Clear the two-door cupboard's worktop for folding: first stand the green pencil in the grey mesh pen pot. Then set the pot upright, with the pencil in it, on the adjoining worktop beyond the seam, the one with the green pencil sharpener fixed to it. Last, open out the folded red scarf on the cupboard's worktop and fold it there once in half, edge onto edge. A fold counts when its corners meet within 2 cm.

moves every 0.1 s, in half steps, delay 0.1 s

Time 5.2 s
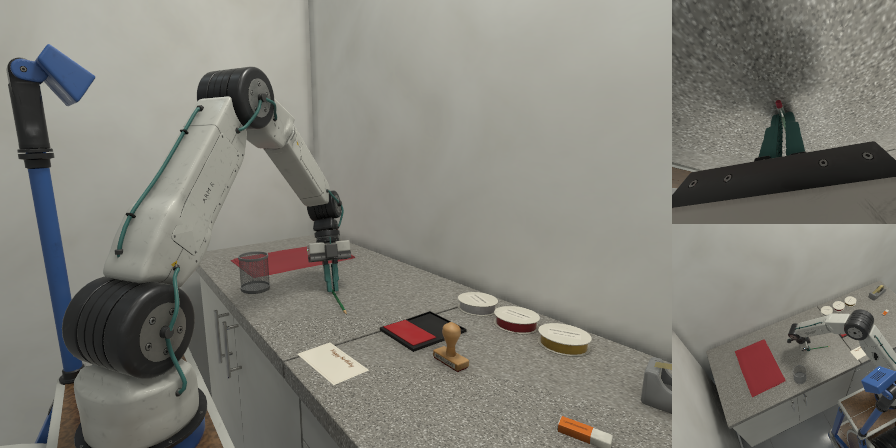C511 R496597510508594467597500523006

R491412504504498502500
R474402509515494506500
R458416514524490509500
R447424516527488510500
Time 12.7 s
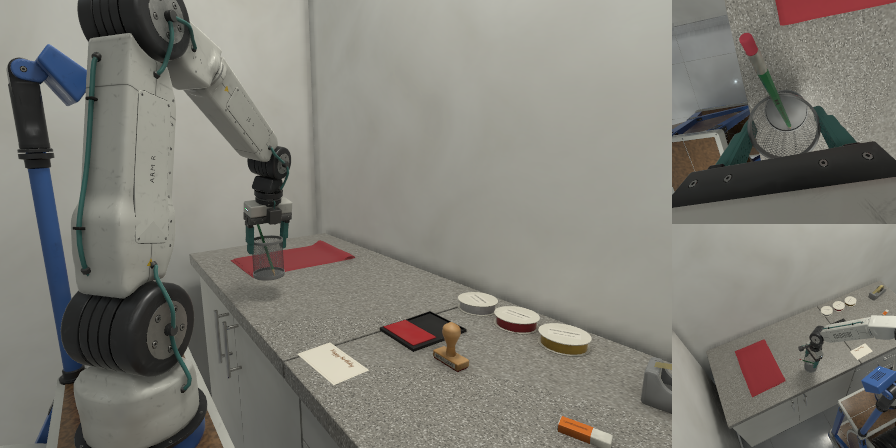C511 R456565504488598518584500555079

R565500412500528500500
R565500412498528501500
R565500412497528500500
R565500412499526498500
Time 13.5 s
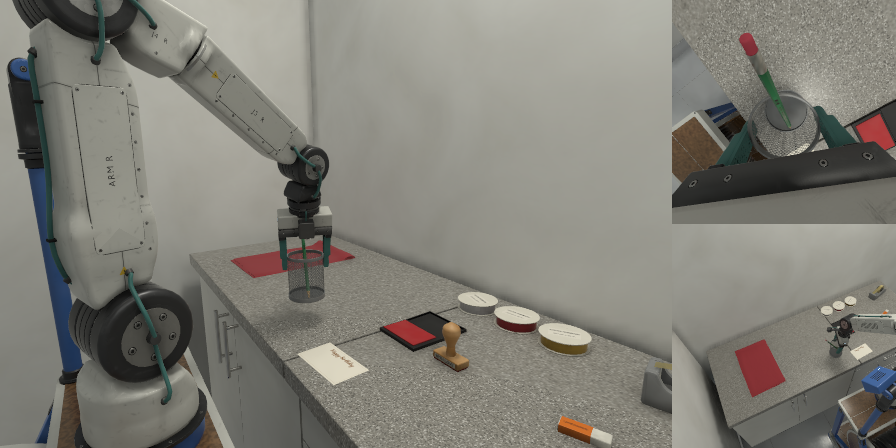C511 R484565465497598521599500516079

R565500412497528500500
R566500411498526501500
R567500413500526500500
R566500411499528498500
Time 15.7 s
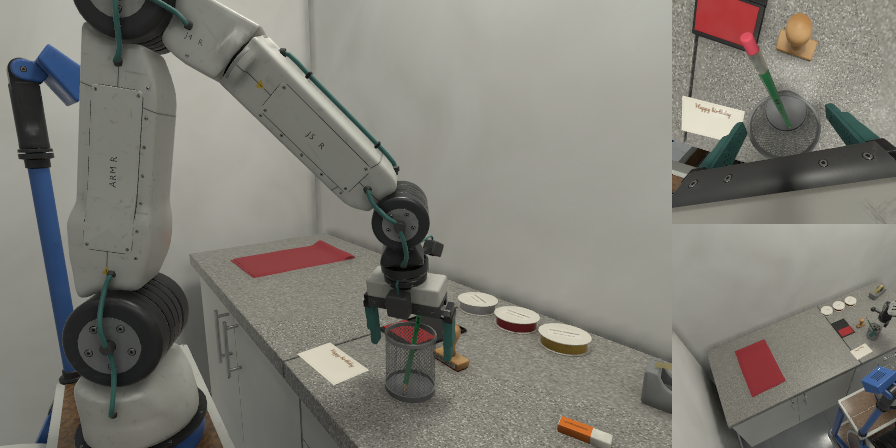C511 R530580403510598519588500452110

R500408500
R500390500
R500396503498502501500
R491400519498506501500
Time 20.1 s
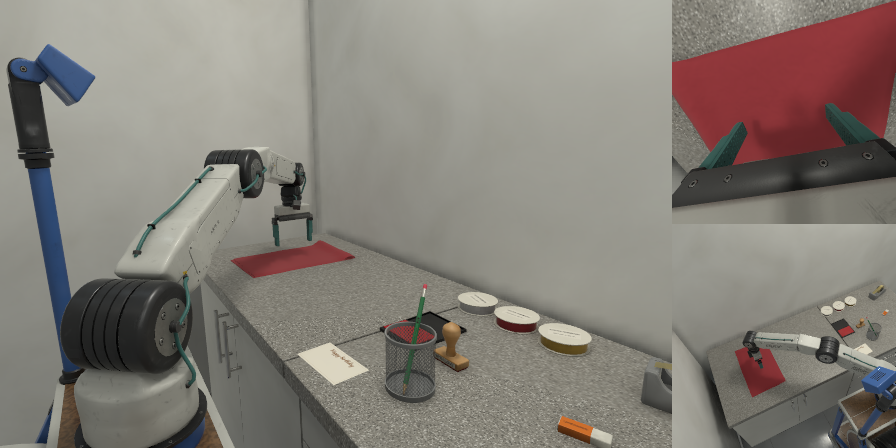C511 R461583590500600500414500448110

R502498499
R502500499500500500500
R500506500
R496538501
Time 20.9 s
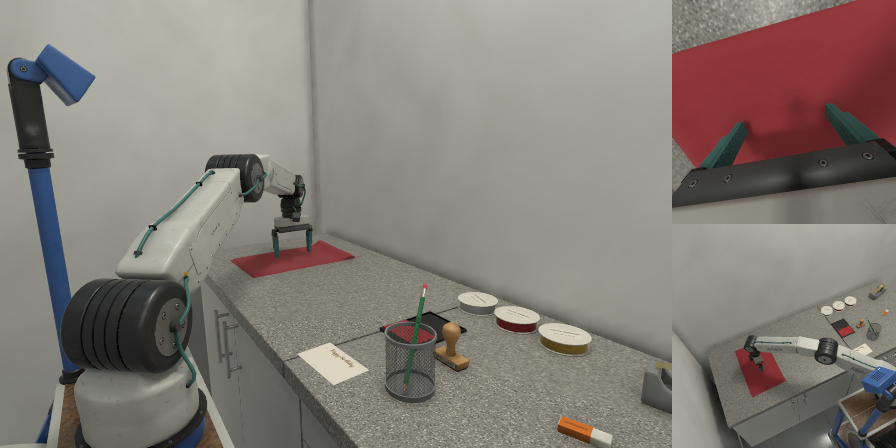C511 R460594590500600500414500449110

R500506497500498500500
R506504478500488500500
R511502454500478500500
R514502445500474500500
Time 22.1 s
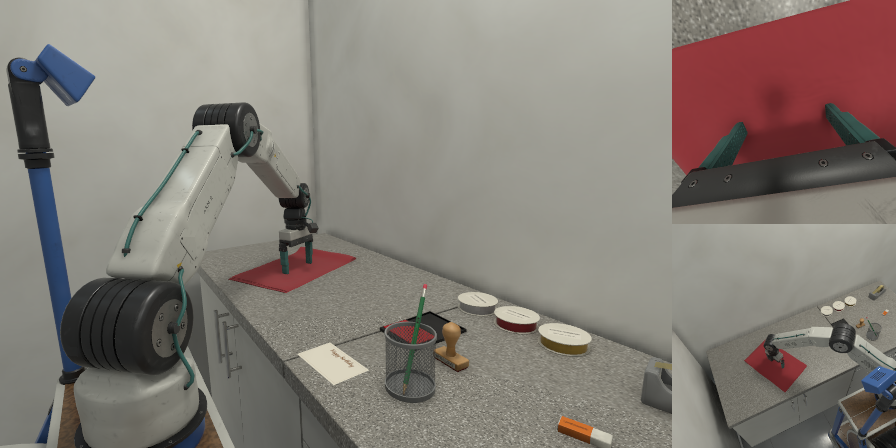C511 R467597561500600500450501414110

R519502429499464498500
R519502429499464498500
R519502429500464500500
R519502429500464500500
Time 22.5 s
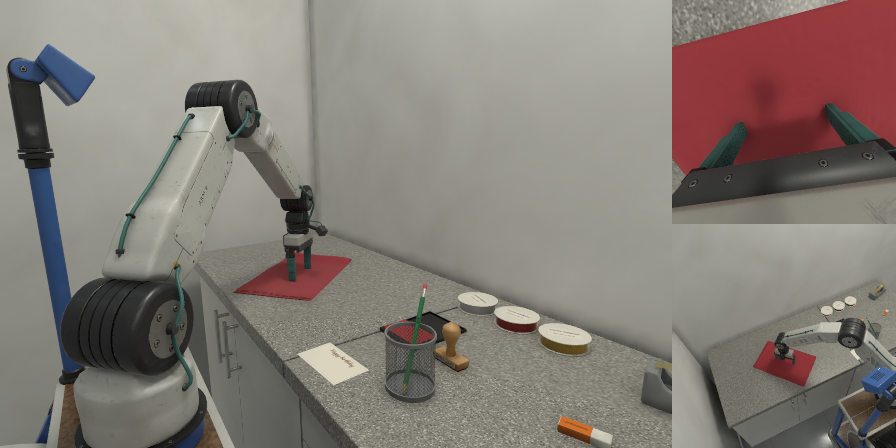C511 R471597546500600500475500403110

R516502428500464500500
R518502427499464498500
R519502429499464498500
R518502430500464500500
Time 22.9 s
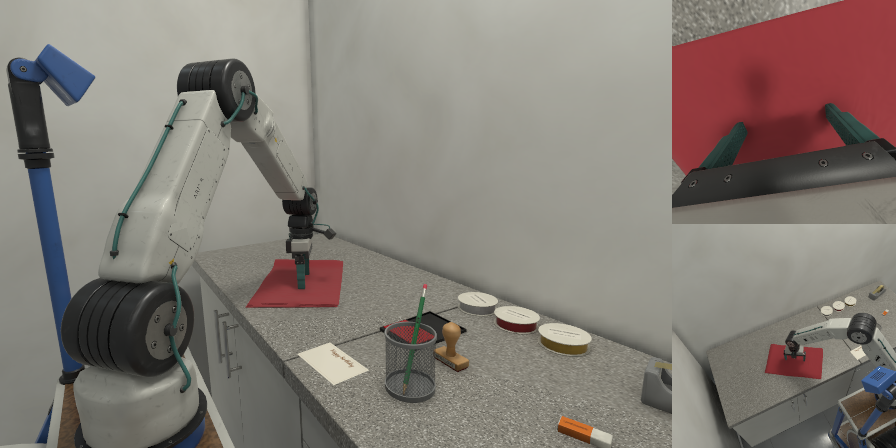C511 R475597530500600500502500400110

R519502429498464501500
R519502429498464501500
R519502429500464500500
R518502430500466500500
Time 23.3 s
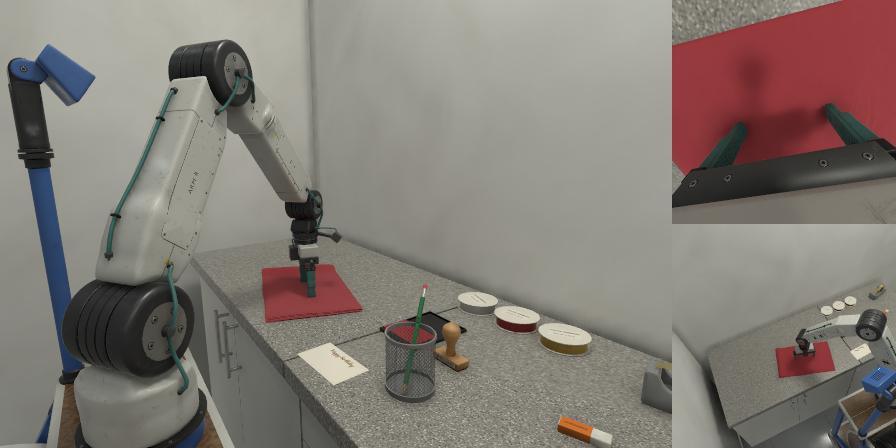C511 R479597514500600500528500404110

R518502430499466498500
R516502438499472498500
R512502449500482500500
R509502471500490500500
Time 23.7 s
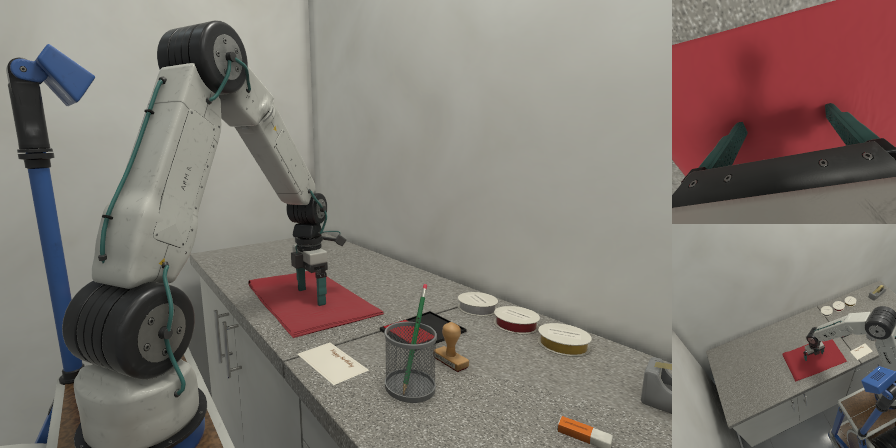C511 R483597500501600500551500414110

hold
hold
hold
R499466481498502501490
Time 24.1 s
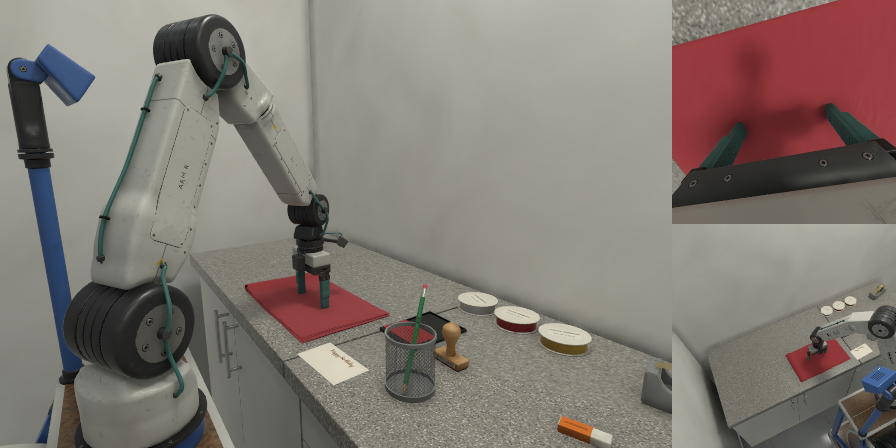C511 R484597496501600500554500416110

R499434461498508501490
R499444441500518500460
R498478430500526500460
R496494424500532500460
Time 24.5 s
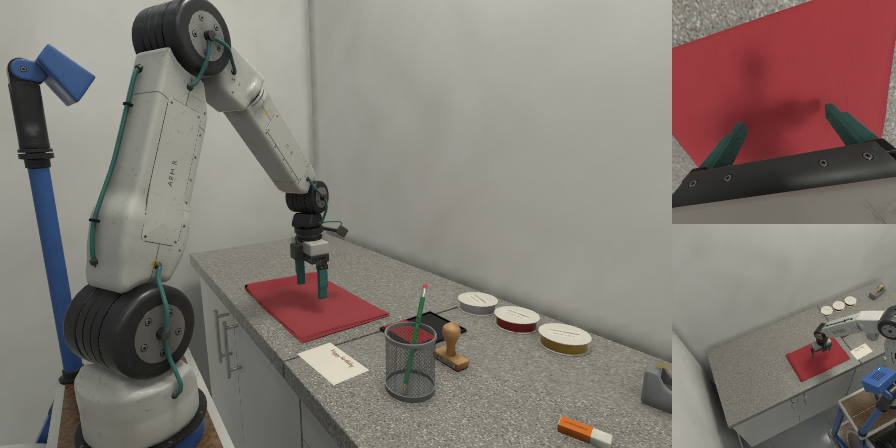C511 R483587488500600500548500413100

R496500424500534500460
R496502424500532500483
R496502424500532500500
R496500424499532498500
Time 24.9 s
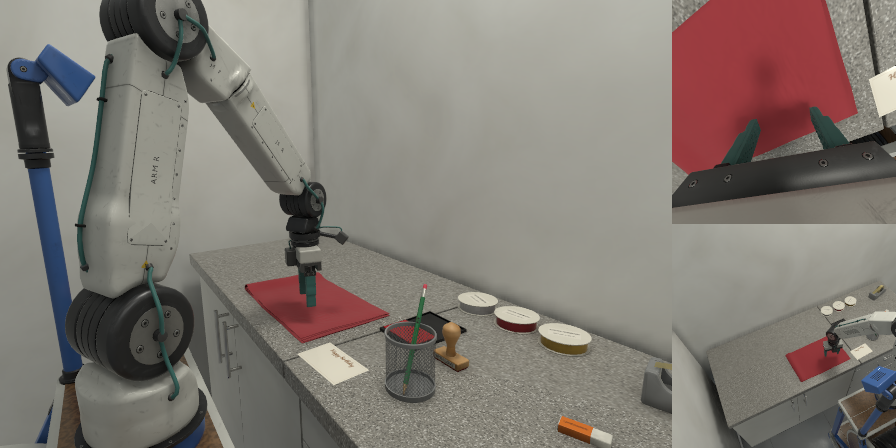C511 R482587471500600501526501403061

R496502424497532500500
R497502425498532501500
R498502430500530500500
R498500457500518500500
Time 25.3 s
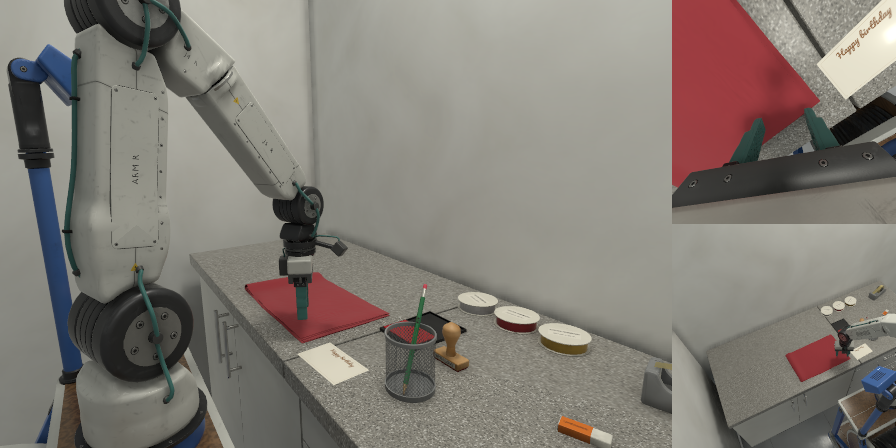C511 R481587454500600500501500400056

R499500486
hold
hold
R498506501502486499500
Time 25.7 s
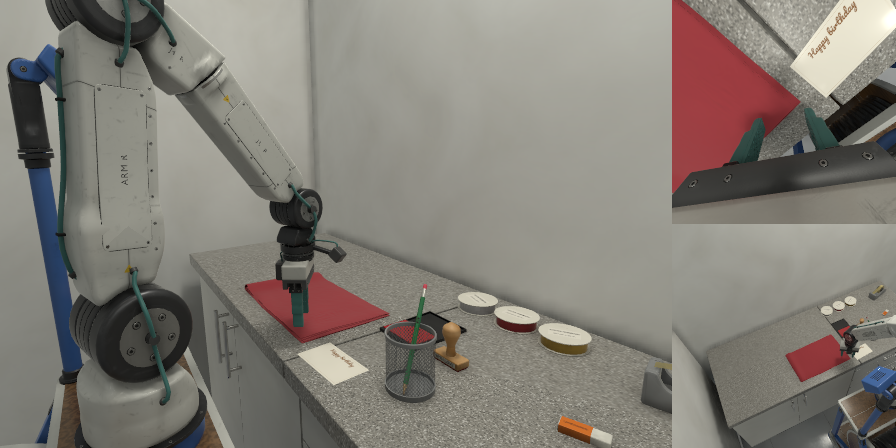C511 R481587449500600500493500400056

R497516502504474499500
R498534504504476499500
R498546501503484500500
R498536501
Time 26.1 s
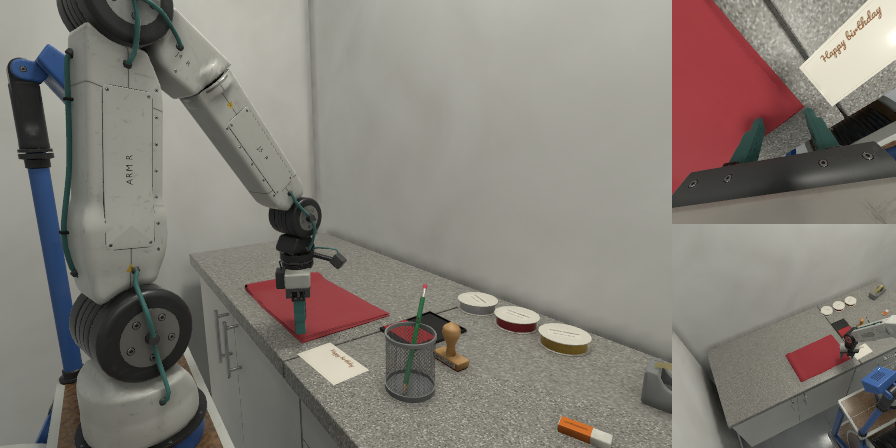C511 R481593449500600503508503400056

R500518500
R500508500
hold
hold
R500502500500500500490
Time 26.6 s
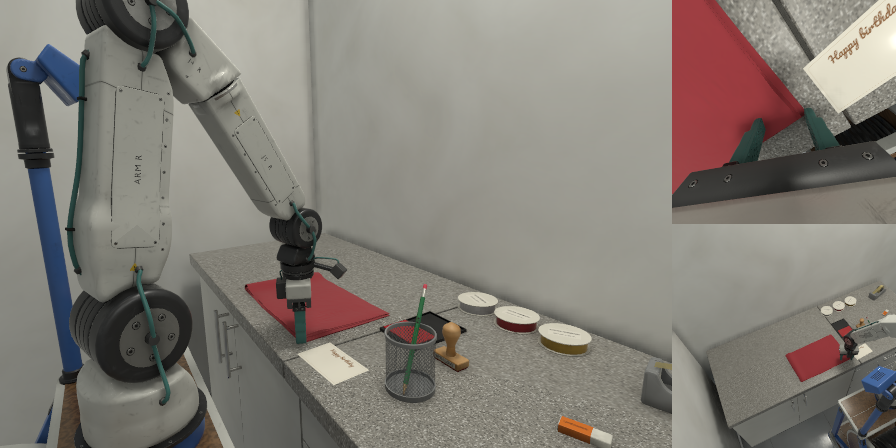C511 R481597449500600503510503401056

R500502500500500500490
R500502500499500498490
hold
R499502498498500501490
R499502498498500501490
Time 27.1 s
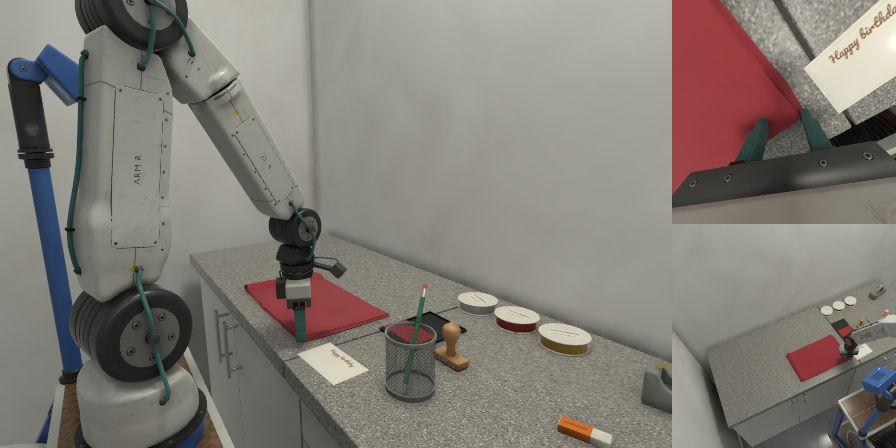C511 R481596449500600504510503401046

R500504497500500500490
R500502497500500500490
R499502498498500501490
R500504500497500500490
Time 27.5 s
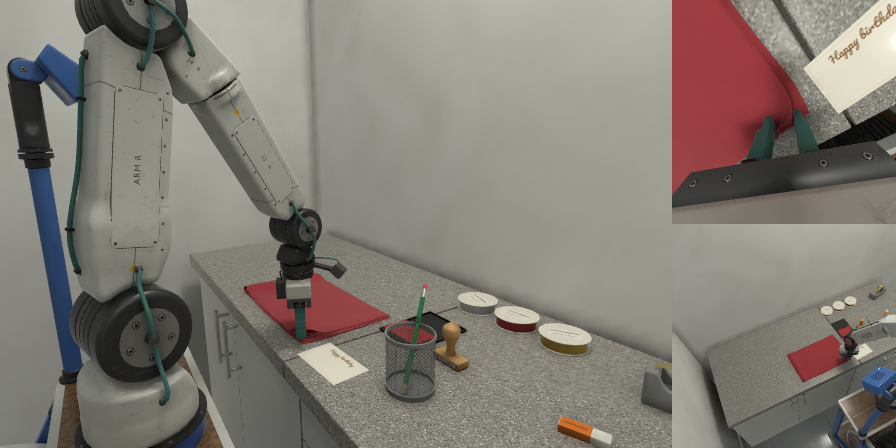C511 R481596449500600504510504401026

R500504500499500498491
R499504498500500500491
R499504498498500501492
R499504498498500501492
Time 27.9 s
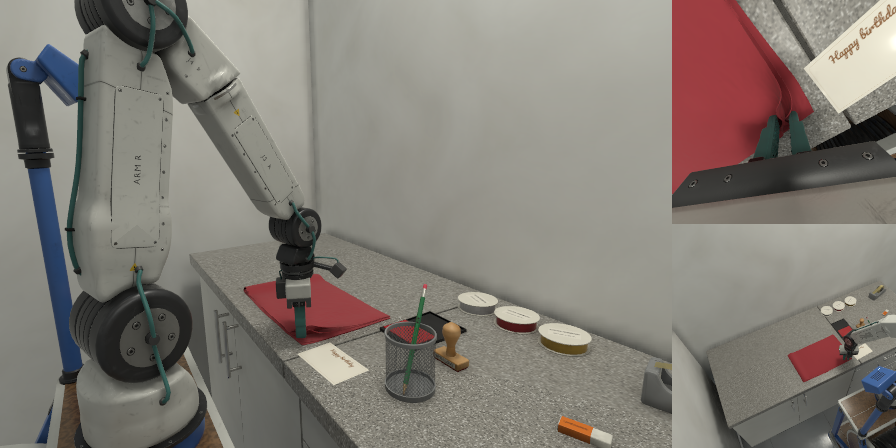C511 R481596449500600504510504401015

R499504498500500500494
R500504497500500500494
R502504499498500501495
R500504500498500501495
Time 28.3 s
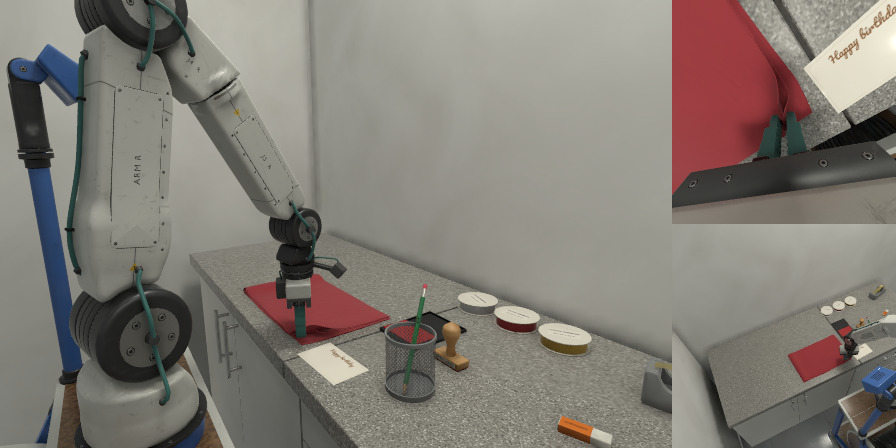C511 R481596449500600504510504401009

hold
hold
hold
R499474508
R497446517
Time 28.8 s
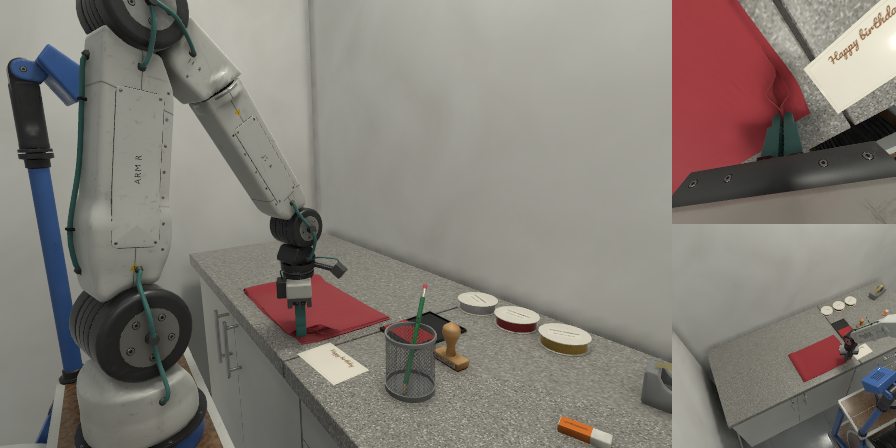C511 R481596449500600503510503401003

R497432520
R497436520
R498460511
hold
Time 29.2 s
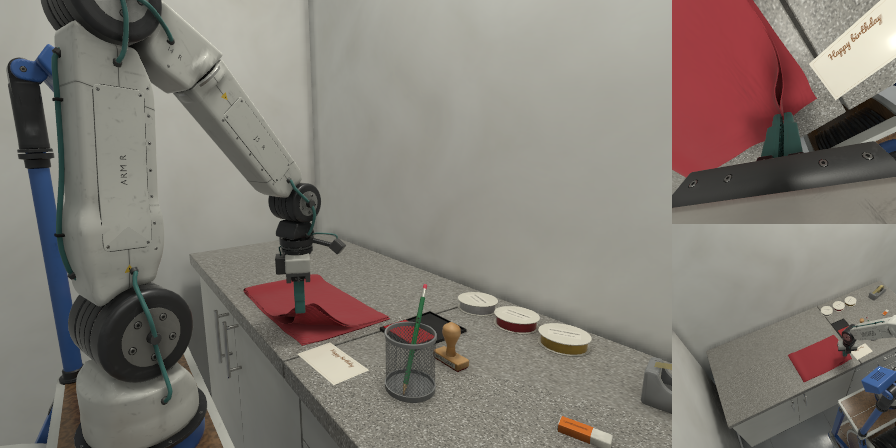C511 R480583453500600503511503401003

hold
R500500500
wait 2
R481468529500494500500
R462436560500488500500
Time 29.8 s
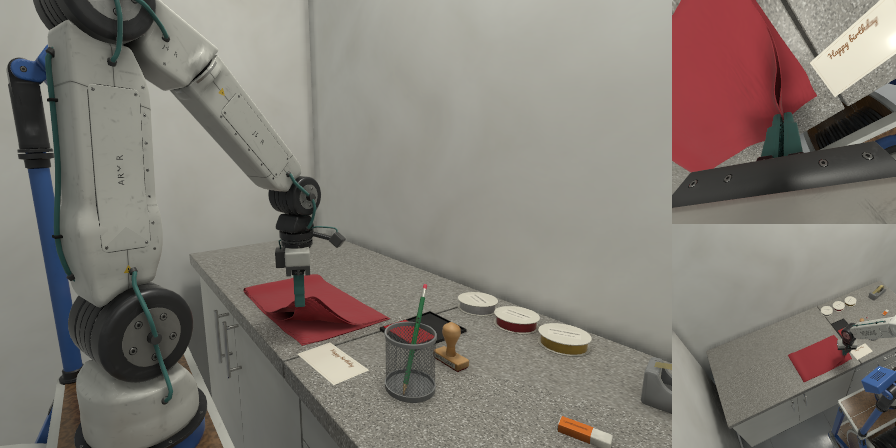C511 R480582454500600503510503401003

R455424571500486500500
R457424569500486500500
R458424568500484500500
R458426568500484500500
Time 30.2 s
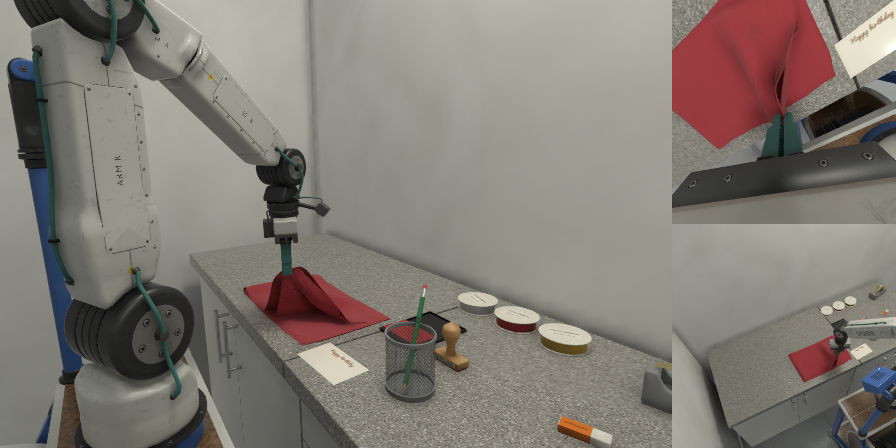C511 R471567468500600503520503402003

R457426569500486500500
R457426569500486500500
R457428567498486501500
R458426568501486502500
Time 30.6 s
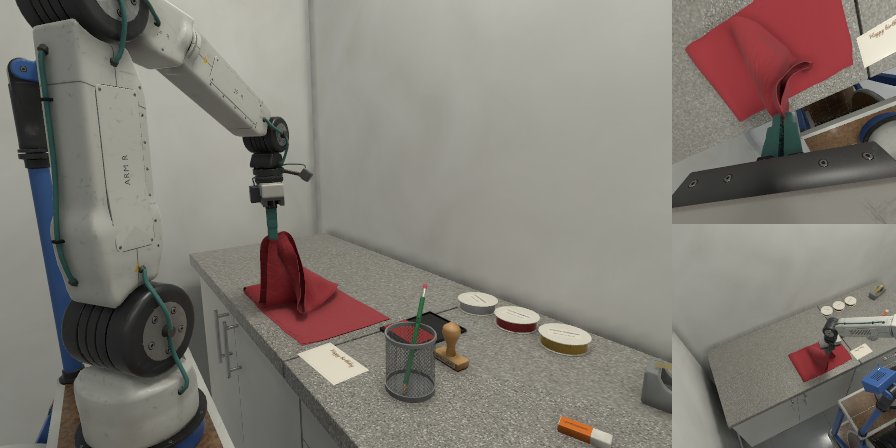C511 R462550483500600502531502405003

R457426569501486502500
R456426568500484500500
R458426568500484500500
R457426569500486500500
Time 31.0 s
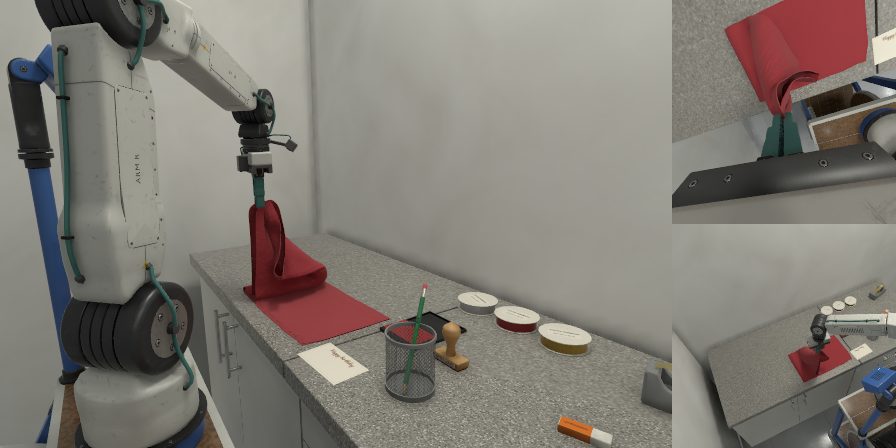C511 R454536496500600502540502408003

R455434573498486501500
R452446576500484500500
R448476581500482500500
R445506583500482500500
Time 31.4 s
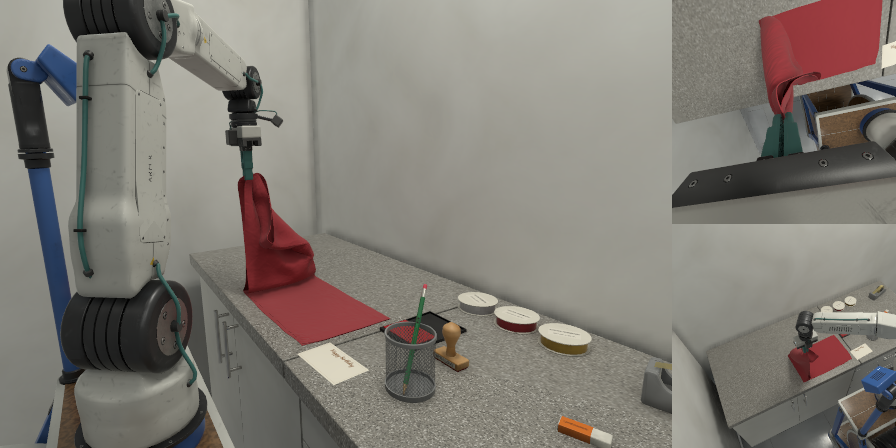C511 R443519514500600501552501414003

R450536577500484500500
R456554565501486502500
R460566560501486502500
R460568560500486500500
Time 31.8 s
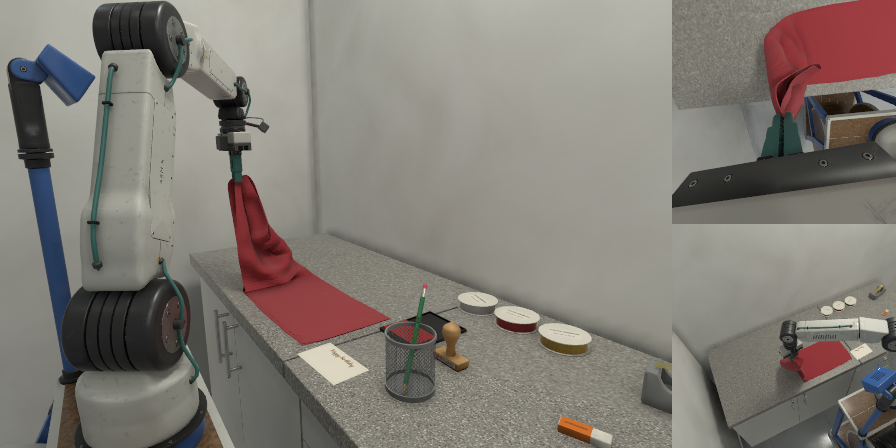C511 R431525531500600501562501422003

R460566560500488500500
R461568559500488500500
R460566557501488502500
R460568557501488502500
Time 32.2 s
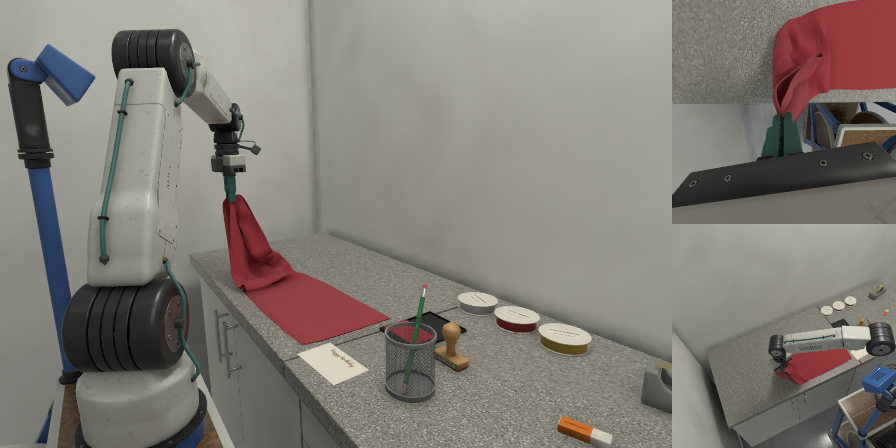C511 R424538542500600500568500427003

R461566559502488499500
R461566559500488500500
R458566558500486500500
R461568559500486500500
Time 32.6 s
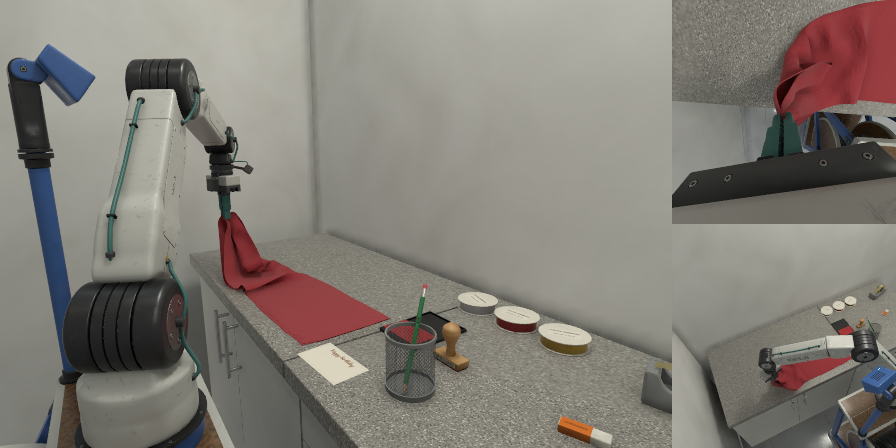C511 R414555557500600500576500435003

R460568557500488500500
R460566557500488500500
R461566559503488500500
R461568559503488500500
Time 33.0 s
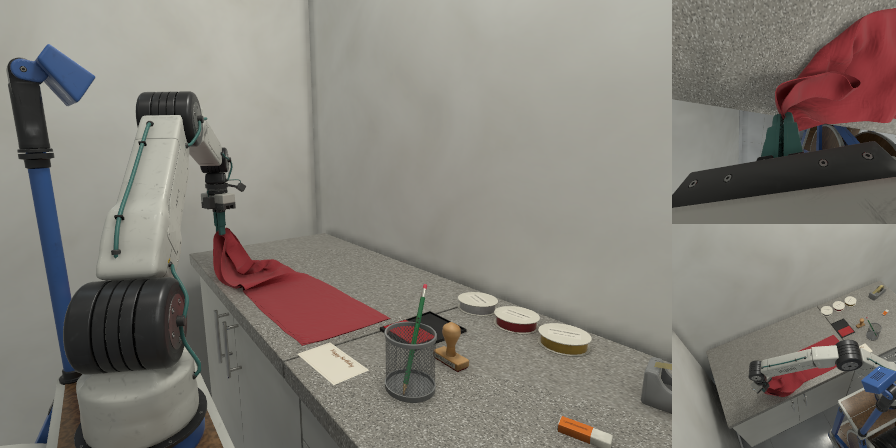C511 R405570570500600499582499443003

R458566558500488500500
R463562555500488500500
R479538533
R493512510
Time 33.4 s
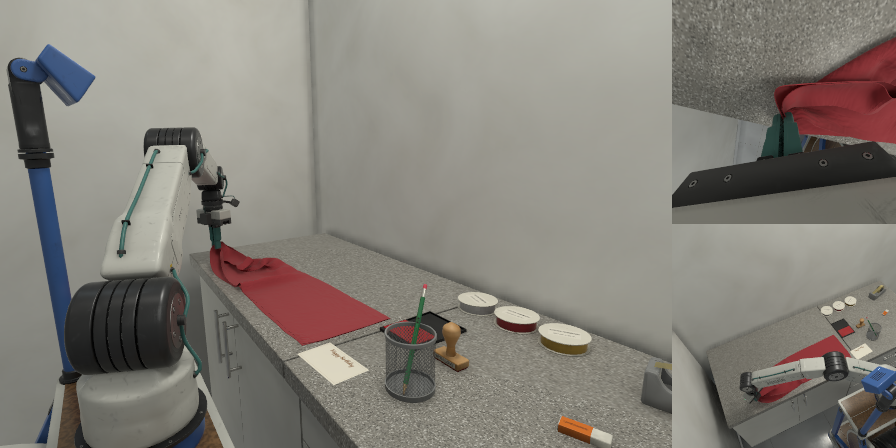C511 R397585583500600500587499450003

hold
hold
hold
R500500500500498500500
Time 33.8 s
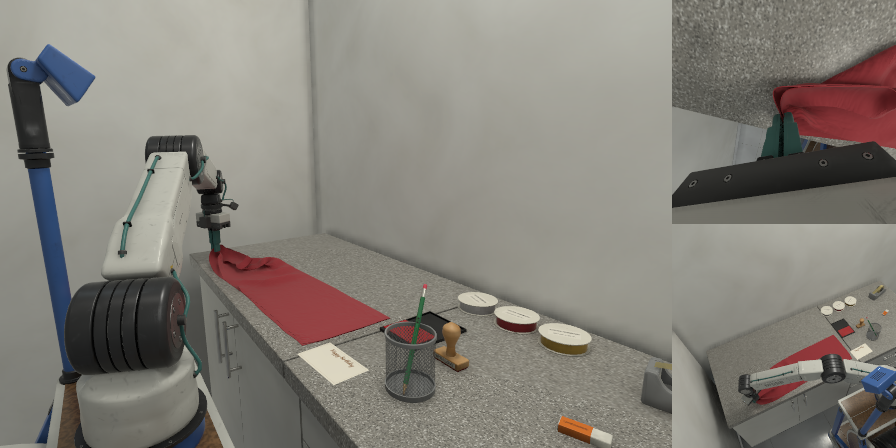C511 R396586584500600500587500451003

hold
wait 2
R498500501
R496512511
R493524520
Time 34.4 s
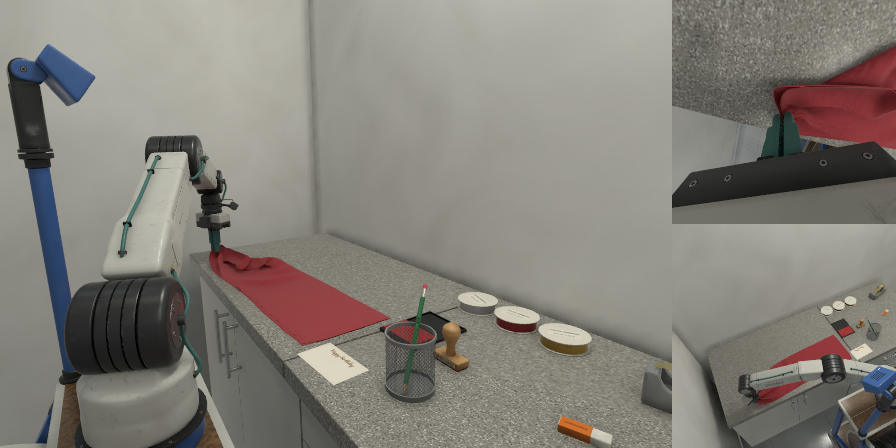C511 R396586584500600500587500452003

R493532525
R492528523500500500540
R495518514500500500540
R498504504500500500540
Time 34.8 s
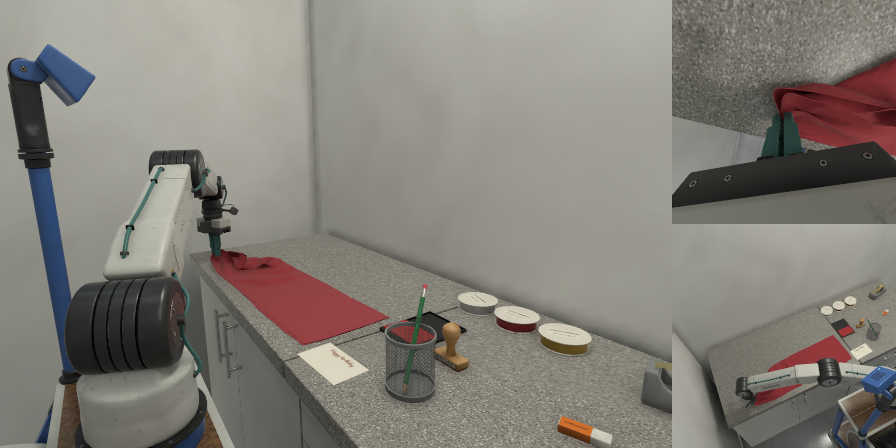C511 R394593589500600500587499451003

R500500500500500500540
R500502500500500500517
hold
hold
